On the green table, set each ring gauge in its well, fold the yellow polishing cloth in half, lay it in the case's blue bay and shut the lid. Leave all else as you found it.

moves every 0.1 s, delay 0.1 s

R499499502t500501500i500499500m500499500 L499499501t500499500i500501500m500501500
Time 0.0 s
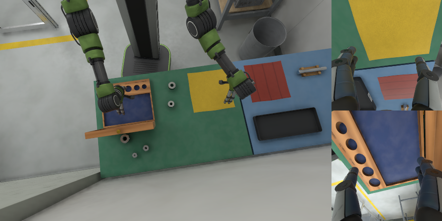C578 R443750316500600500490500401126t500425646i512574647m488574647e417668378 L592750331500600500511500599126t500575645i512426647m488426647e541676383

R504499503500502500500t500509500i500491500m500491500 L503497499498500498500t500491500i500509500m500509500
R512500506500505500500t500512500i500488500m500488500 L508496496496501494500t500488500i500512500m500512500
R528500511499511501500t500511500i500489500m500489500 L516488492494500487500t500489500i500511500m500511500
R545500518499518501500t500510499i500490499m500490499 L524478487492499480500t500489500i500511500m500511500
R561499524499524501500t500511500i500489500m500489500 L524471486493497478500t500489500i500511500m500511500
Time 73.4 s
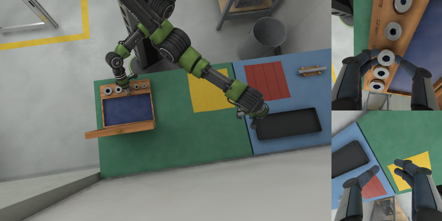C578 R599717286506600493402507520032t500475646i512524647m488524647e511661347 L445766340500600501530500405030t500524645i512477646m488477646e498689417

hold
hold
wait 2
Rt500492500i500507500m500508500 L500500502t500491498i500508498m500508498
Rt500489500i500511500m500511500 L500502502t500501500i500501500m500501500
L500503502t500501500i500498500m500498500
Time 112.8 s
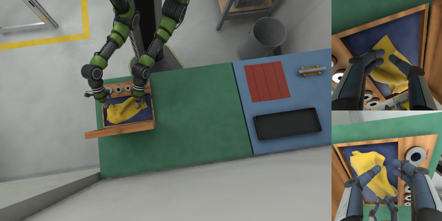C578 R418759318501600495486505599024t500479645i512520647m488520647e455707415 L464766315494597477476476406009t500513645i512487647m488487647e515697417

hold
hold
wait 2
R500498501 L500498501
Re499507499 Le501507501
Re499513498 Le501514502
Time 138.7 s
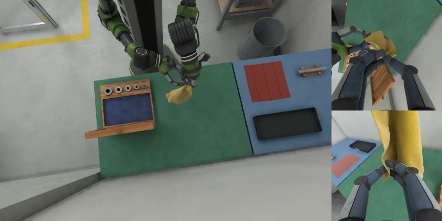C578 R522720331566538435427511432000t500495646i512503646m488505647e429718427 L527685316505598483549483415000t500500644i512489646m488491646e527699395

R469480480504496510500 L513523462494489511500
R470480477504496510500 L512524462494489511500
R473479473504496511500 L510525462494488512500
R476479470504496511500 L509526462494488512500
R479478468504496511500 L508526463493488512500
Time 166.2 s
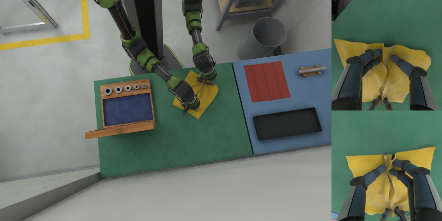C578 R539773311500600500415500553010t500489645i512520646m488512647e463721381 L564773351500600501584501446019t500517645i512483647m488479647e540724446

Rt500505500i500495500m500494500 Lt500495500
Rt500506499i500495500m500499499 Lt500495500
Rt500503499i500495500 Lt500495500
Rt500502499i500495500 Lt500495500
Ri500494500m500498499 Lt500495500
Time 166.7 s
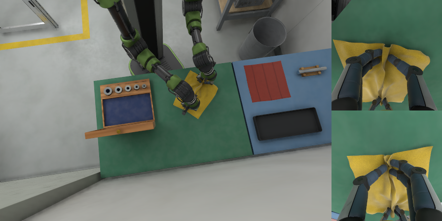C578 R539773311500600500415500553004t500492646i512515647m488512647e463721381 L564773351500600501584501446012t500509645i512483646m488478647e540724446

Ri500493499 Lt500495500
Rt500508497i500494498m500494498 Lt500495500
Rt500519490i500485493m500485494 L500499500t500494496i500506498m500507498
Rt500529482i500478489m500478489 Lt500484490i500515495m500516495
R500500501t500529481i500478489m500476488 Lt500476483i500522491m500524491
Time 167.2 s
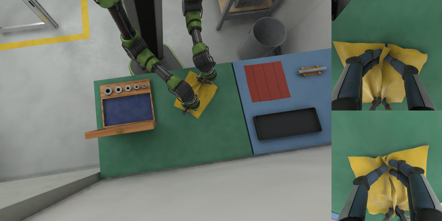C578 R539773311500600500416500553000t500494646i512511646m488511647e463721381 L564773351500600501584501446003t500502645i512484646m488479647e540724446

L500499501t500477484i500522490m500521491
hold
hold
R500496501 L500495501m500518492
R499491501 L500490501
R499482501 L499481501
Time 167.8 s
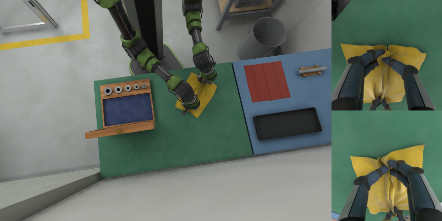C578 R539773311500600500415500553000t500496644i512510645m488511647e463721381 L564773351500600501584500446000t500498642i512487645m488486645e540724446

R500473500i500480490 L499473501
R500467500 L499467501
R500465501 L499466501
R499470501 L500471501
R500478501 L500478501
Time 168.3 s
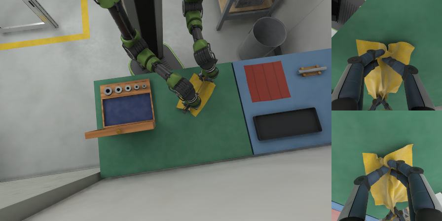C578 R539764311500600500415500553000t500497644i512510645m488510646e464721381 L564763351500600500584500446000t500498642i512487645m488486645e540724445

R500487501
R500493500
hold
hold
hold
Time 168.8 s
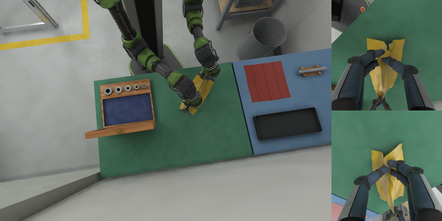C578 R539758311500600500415500553000t500497644i512510645m488510646e464721380 L564758351500600501584500446000t500498642i512487645m488486645e541723444

hold
R499492501 L499492501
R499484501 L499483501
R499468500 L500468501i500520491
R498456499 L499456501
R494448498499501500500 L496449500499501500500
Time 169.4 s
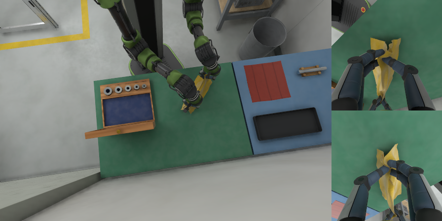C578 R539754310500600500415500553000t500497644i512510645m488510646e465721379 L564754351500600501584500446000t500498642i512487645m488486645e541723443

R486448497499503500500 L490449497499503500500
R470459494497506500500 L479459491497506499500
R453472491496509499500 L467472484496509499500
R438485489494512499500 L456484477495512499500
R429492487493515499500 L448492473494514498500
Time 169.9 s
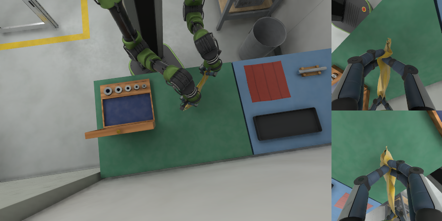C578 R531737308501600497418502558000t500497644i512510645m488510646e465720377 L559736348501600498581498442000t500498642i512487645m488486645e540722436

R424497487493516498500 L444497470493516498500
R422499486493516498500 L442500468492516498500
R421500487493516498500 L441501467492517498500
R421500487492516498500 L440501467492517497500
R421500488492516497500 L439501466492517497500
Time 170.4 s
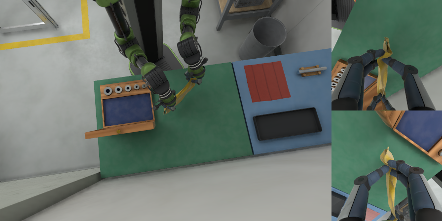C578 R502735303503599488432510573000t500497644i512510645m488510646e452724388 L538735336502599489568490427000t500498642i512487645m488486645e535721432

R421501488492517497500 L438501466492516496500
R421501489492517497500 L437502465492516496500
R421502489492517496500 L437503464492517496500
R422502489492517496500 L436504464492517495500
R422504489492517495500 L435504463491517495500
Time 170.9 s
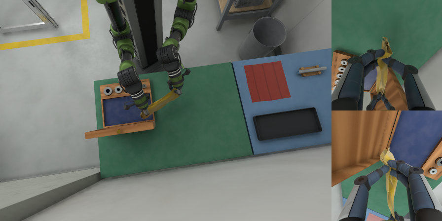C578 R471735297504597478451521584000t500497644i512510645m488510646e446724400 L514735322504598478549479416000t500498642i512487645m488486645e528718425

R422505490492517495500t500525483 L434505463491517495500
R422506490492516495500 L433506462492517495500
R424507491492516495500 L433508463492516494500
R428507491493516495500 L435509464492516494500
R438507493494514496500 L445508470493514494500
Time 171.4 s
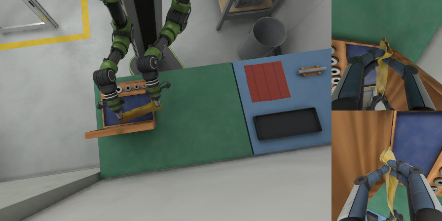C578 R441737292506594467472533590000t500497644i512510645m488510646e448724405 L488737306505594467528467410000t500498642i512487645m488486645e518711416

R451505494495511497500 L456506476494511496500
R469503497496507498500 L472504485
R483501499 L485502493498504499500
hold
hold
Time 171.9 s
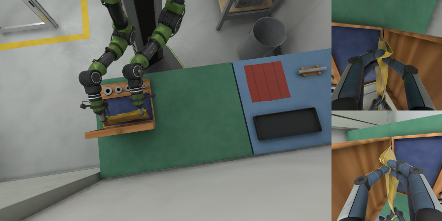C578 R423740290505592460487540591000t500498644i512510645m488510646e448724404 L471740297506592461513460409000t500498642i512487645m488486645e510705409

hold
hold
hold
hold
hold
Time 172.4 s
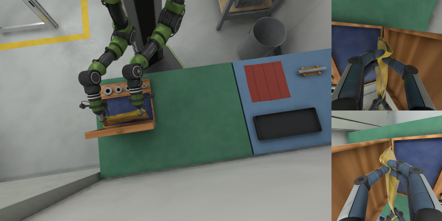C578 R422740290505591460487541591000t500498644i512510645m488510646e448724404 L470740297506592460512460409000t500498642i512487645m488486645e509705409

R500504502 L502505501
R500511502 L502512502
R500523504 L501524503
R499532506 L501533506
R498537513501500501500 L500539513501500500500
R497538521503501501500 L499540521502500500500
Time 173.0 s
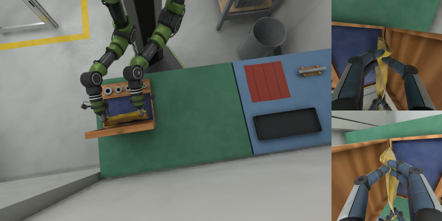C578 R422746290505591460487540591000t500498644i512510645m488510646e449724406 L470745297506592460512460409000t500498642i512487645m488486645e510705409

R496536529504501501500 L497539530504500501500
R495535535504500501500 L497537536505500501500
R495533538505500501500 L496535539505500501500
R495532539505500501500 L497534539505500501500
R495529536505500500500 L497531537505500500500
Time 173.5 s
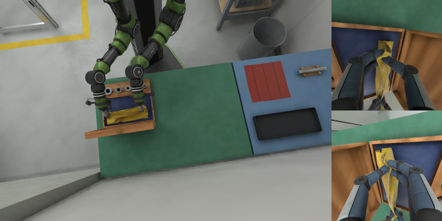C578 R420760301504593464487536592000t500498644i512510645m488510646e454723414 L469760307505593465513464407000t500498642i512487645m488486645e511710416

R496525531504500500500 L497526532504500500500
R497517522 L498519523503500500500
R498510514 L499512515
R499504507501500501500 L501506509
R499502504 L501503505
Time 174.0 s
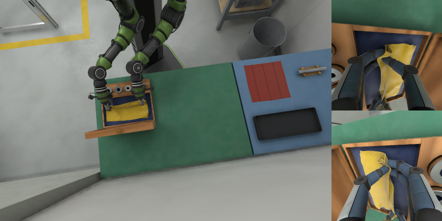C578 R419769311504595469487532594000t500498644i512510645m488510646e459721420 L467769318504595469513469406000t500498642i512487645m488486645e513713422

hold
hold
hold
hold
R500500500500500499500t500521486i500483491m500480490 Lt500483488i500517492m500516493
Rt500504495i500495497m500494496 Lt500500497i500506497m500505497
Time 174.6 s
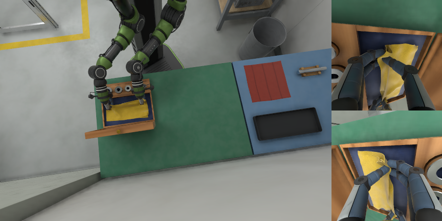C578 R419770312503595469487531594000t500498643i512510645m488510646e459721420 L467770319504595469513469406000t500498642i512487645m488486645e513713422

Rt500484501i500510500m500509499 Lt500520503i500493501m500493501
Rt500477502i500515501m500515500 Lt500527504i500488502m500489502
Rt500475503i500517502m500517501 Lt500527504i500486502m500487503
Rt500486501i500510501m500510501 Lt500514502i500492501m500493502
Rt500496501i500503501m500503501 Lt500504500i500495500
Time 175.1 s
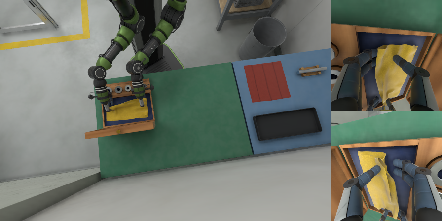C578 R419770312504595469487531594032t500475645i512523646m488524646e459721420 L467770319504595469513469406030t500525645i512478646m488478646e513714423

Ri500502501m500501501 Lm500496500
Li500496501
Rt500501500 Lm500495501
R500500502 Li500496501
R500500503 L500500503
R500498507 L500498507i500496501m500496501
R499496511m500502501 L499496512i500496501
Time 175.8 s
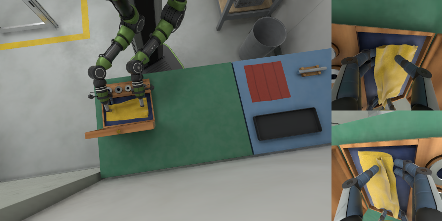C578 R419770312504595470487531594033t500474646i512524646m488524646e459721420 L467770319504595469513469406033t500526645i512476646m488476646e513714423

R498490516i500503501 L498491516i500496501m500496501
R498483519i500501500m500501500 L498484520
R498475520 L497476521
R498469518 L498469519i500499500m500499500
R498469514i500499500 L498469514i500502500m500502500
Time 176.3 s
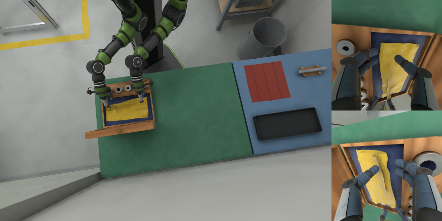C578 R418765318504595469487531594035t500474646i512526647m488525647e463720422 L467765326504595469513469406037t500526645i512472647m488472647e515716427

R499473509 L499474509
R499481505m500499500 L499481505
R500489503
hold
hold
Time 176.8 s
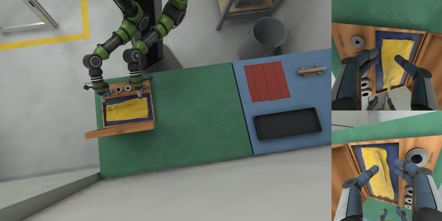C578 R417757321504595469487531594034t500474646i512525647m488525647e465719423 L466757328504595469513469406035t500526645i512474647m488474647e516717429

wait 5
R501499501 L501499501
hold
hold
hold
R504492495498499498500 L506492495501499500500i500501499m500501499
R507482488496497494500 L512484487503498500500t500495499i500505499m500505499
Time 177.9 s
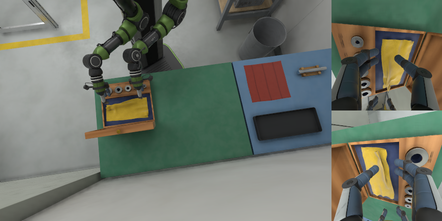C578 R418756321504595469487531594034t500474646i512525647m488525647e465719423 L466756328505595470513469406035t500526645i512474647m488474647e516717429

R512464476492495489500 L522469474505496500500t500498501i500502500m500502500
R517449465488493483500 L531456462507495501500t500494499i500506499m500506499
R521437457485491479500 L539445453509494501500t500501500i500500501m500499500
R523431452483489477500 L543439448510494501500t500501500i500499500m500499500
R524427451483488476500 L546436447510494501500
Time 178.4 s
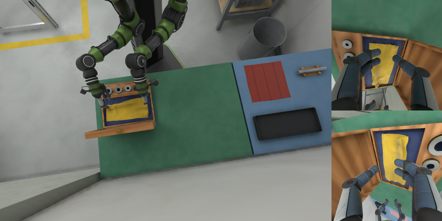C578 R424740309524588458487545588034t500474646i512525647m488525647e459722416 L476742316505597478519477404027t500522645i512479647m488478646e514712419

R524426450483487475500 L548434447510495501500
R524425451483487475500 L548434448510495502500
R524425451483487475500 L549433449509495503500
R525424451484487475500 L549433450509496503500
R524425452484487475500 L550433451508496503500
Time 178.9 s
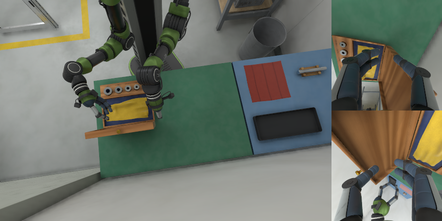C578 R434711288557563448492568573034t500474646i512525647m488525647e445724397 L495717294504600492526491404029t500524645i512477646m488477646e515696395

R523430456486487477500 L549434453508497503500
R520439461488489479500 L547437457507497503500
R514454472491492485500 L539447466505498503500
R509470483494495490500 L529459476503498503500
R505483493 L518475487
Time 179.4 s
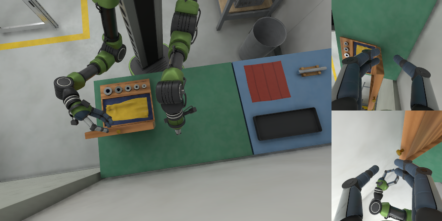C578 R442686272579536450502579561034t500474646i512525647m488525647e435722378 L512694276500600503530503405029t500524645i512477646m488477646e522668374

L509486495
L503494500500500500500
hold
hold
hold
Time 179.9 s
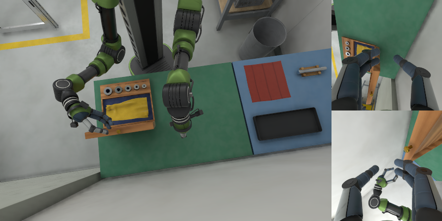C578 R443684270581533451504581559034t500474646i512525647m488525647e434721376 L515690274499600504531504405029t500524645i512477646m488477646e524660370

B500499499
B497493494
L500499502 B492481486
B486469476
B481460468
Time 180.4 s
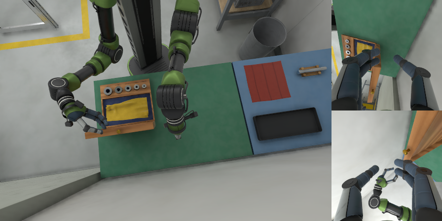C578 R435683271579533448505581559034t500474646i512525647m488525647e429721376 L507690272498600504528504404029t500524645i512477646m488477646e519660369

B479455464
B479454464
B481458468
B485467474
B491480483
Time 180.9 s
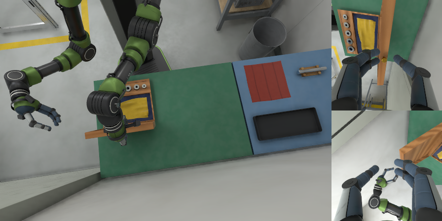C578 R384684275572532439513580558034t500474646i512525647m488525647e395721380 L456690268501600504515504401029t500524645i512477646m488477646e484660362

B496492493
hold
hold
hold
hold
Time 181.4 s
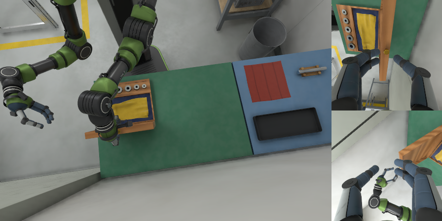C578 R380683277571533438513581558034t500474646i512525647m488525647e388721382 L452690268499600504514504401029t500524645i512477646m488477646e476661361

hold
hold
hold
hold
hold
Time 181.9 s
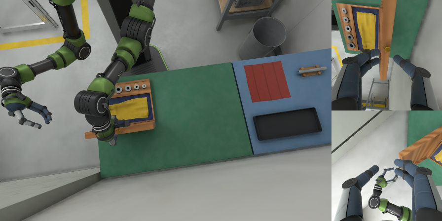C578 R378684277571533437514581558034t500474646i512525647m488525647e388721382 L450690268500600504513504401029t500524645i512477646m488477646e476660361

hold
hold
L500500502
L501503502
L502509502
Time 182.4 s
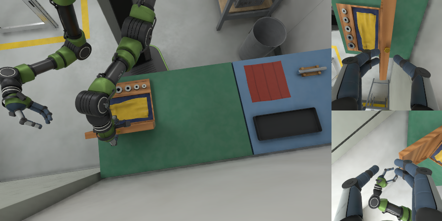C578 R378684277571533438514581558034t500474646i512525647m488525647e388721382 L450690268500600504513504401029t500524645i512477646m488477646e476660361

L502517503
L501524503
L500526503
L500523502t500496500i500504500m500504500
L500516502t500492500i500508500m500507500
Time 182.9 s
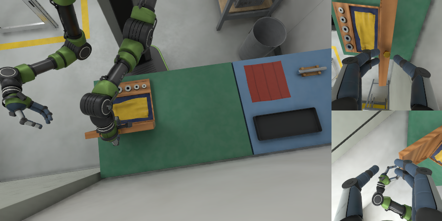C578 R378684277571533438514581558034t500474646i512525647m488525647e388721382 L450697268500600504514504401029t500523645i512477646m488477646e476664362

Lt500493498i500506499m500505499
L501503502t500498500i500502500m500502500
Lt500496500i500504500m500504500
Lt500498501
Lt500497500i500504500m500504500
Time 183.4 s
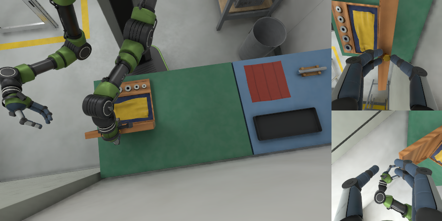C578 R378684277571533438514581558034t500474646i512525647m488525647e388721382 L450701268500600504513504401015t500516645i512484646m488484646e476665363

Lt500495498i500504499m500504499
Lt500484492i500511495m500511495
Lt500482491i500513494m500512494
Lt500485493i500511495
L501498503t500483492i500513494m500514494
L501498504t500481490i500515493m500516493
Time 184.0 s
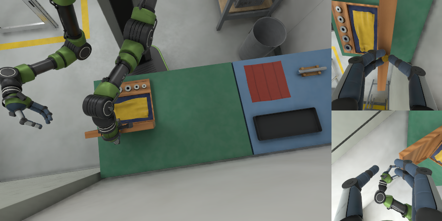C578 R378684277571533438514581558034t500474646i512525647m488525647e388721382 L450701268500600504513504401006t500512643i512489645m488488645e476666363

Lm500517493
L501498503t500480490
Li500514494m500518492
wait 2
L500498506499500500500t500482491i500512495m500517493
L499497511497500499500
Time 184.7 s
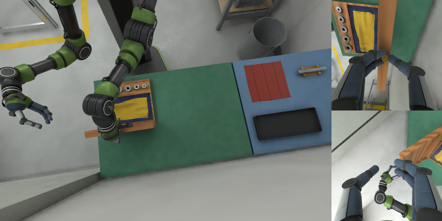C578 R378684277571533438514581558034t500474646i512525647m488525647e388721382 L450701268500600504513504401005t500511643i512490644m488487645e476666363

L498496520494500499500
L497495528492500499500t500483492i500511496
L496495537489500499500
L495496545487500498500t500484493m500516493
L494498552485500498500i500510496
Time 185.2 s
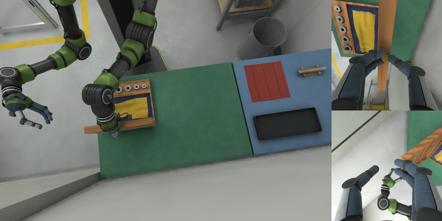C578 R378684277571533438514581558034t500474646i512525647m488525647e388721382 L449700275501600496513496401005t500511643i512490645m488488645e476678370

L492501559483500497500t500485493m500515493
L491506565481500497500i500509497m500514494
L491512571480500497500t500487494i500508497
L490518575478500497500m500513494
L490525576477500497500t500488495
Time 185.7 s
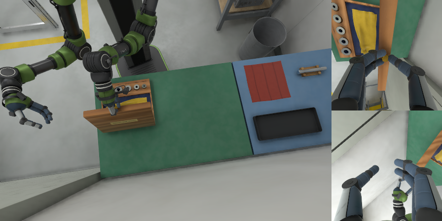C578 R378684277571533438514581558034t500474646i512525647m488525647e388721382 L446700297504596472513472405005t500511643i512490645m488488645e476701391

L490531575477500497500i500508497
L491537572476500496500
L491541567477500496500
L492545561477500496500
L493547555478500497500
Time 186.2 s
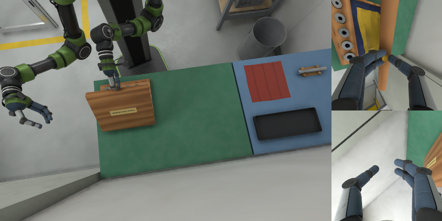C578 R378684277571533438514581558034t500474646i512525647m488525647e388721382 L443711325508582443511442419005t500511643i512490645m488487645e487720425

L494549550479501497500
L495550544480501497500
L495552540480501497500t500490496i500507497
L496555536480500497500
L496559533479500497500
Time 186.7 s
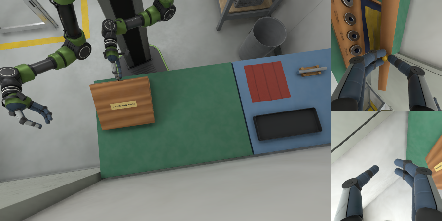C578 R378684277571533438514581558034t500474646i512525647m488525647e388721382 L440729343511562422509422439004t500510643i512490645m488487645e503724444

L497561529479501497500t500491497m500512495
L497561525480501497500
L498558519482501497500
L499554514483500497500t500492497i500506497
L500546510486500498500
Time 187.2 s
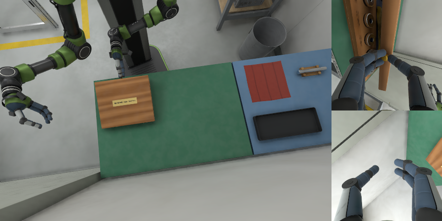C578 R378684277571533438514581558034t500474646i512525647m488525647e388721382 L438751354513538408505407462004t500510643i512490645m488487645e507724446

L500538507489500498500t500495498i500504498m500509496
L501528504492500499500t500498500i500502500m500503499
L501521503494501499500t500501500i500499500m500499500
L501513502t500502500i500498500m500498500
L501508501t500504500i500497500m500498500
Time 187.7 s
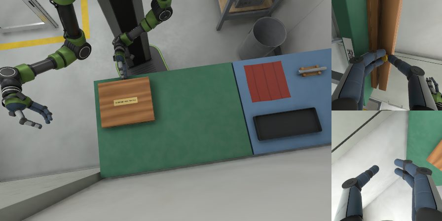C578 R378684277571533438514581558034t500474646i512525647m488525647e388721382 L438765357514523404503403478006t500511644i512489646m488486646e498724442

Lt500505500i500496500m500497500
Lt500512501i500489501m500491500
Lt500511502m500492501
L500500501m500495501
Lt500503501m500496501
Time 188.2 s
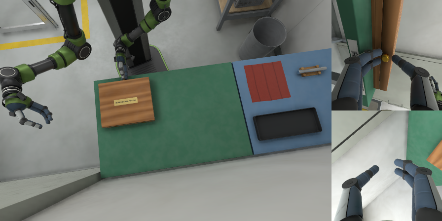C578 R378684277571533438514581558034t500474646i512525647m488525647e388721382 L438767357513521403503402479025t500522645i512480646m488480646e497724442

Li500496500m500496500
Li500495501m500495500
L500500505
L499499510i500494501m500494501
L498495519m500494501
L497490527
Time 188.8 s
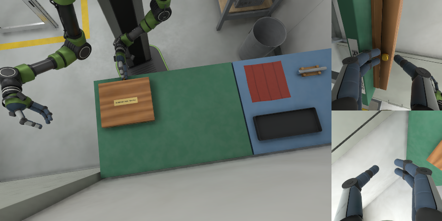C578 R378684277571533438514580558034t500474646i512525647m488525647e388721382 L438766358513522403503402479031t500525646i512477646m488477646e497724442

L496482532m500496501
L496477533i500501500m500501500
L497478528i500502500m500503500
L498481521
hold
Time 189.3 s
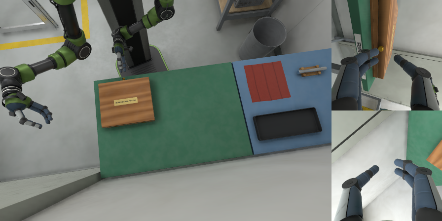C578 R378684277571533438514581558034t500474646i512525647m488525647e388721382 L436760370513522403503402478033t500525646i512475647m488474647e502724444

L500493506i500501500
hold
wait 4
L500500501
L500501500
hold
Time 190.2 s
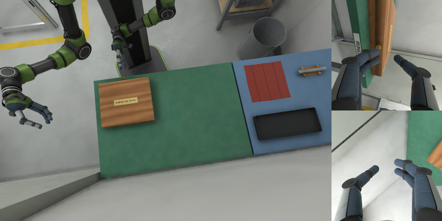C578 R378684277571533438514581558034t500474646i512525647m488525647e388721382 L436757371513522403503402479032t500525646i512476647m488476647e504724445

hold
hold
hold
hold
hold
